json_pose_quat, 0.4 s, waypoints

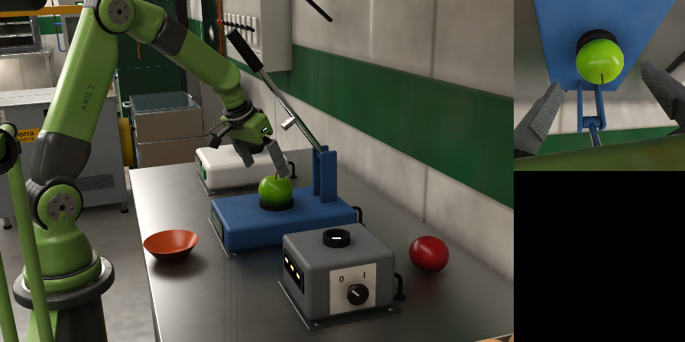R 432 215 164, 39 20 -90, -44 90 0, 104. Camera 114 -936 544, 24 92 -31, 96 -26 -4
{"arm": {"position": [0.432, 0.215, 0.164], "rotation": [0.219, -0.222, 0.949, 0.053], "gripper": 0.104}}

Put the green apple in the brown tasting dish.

{"arm": {"position": [0.455, 0.227, 0.110], "rotation": [0.220, -0.223, 0.948, 0.053]}}
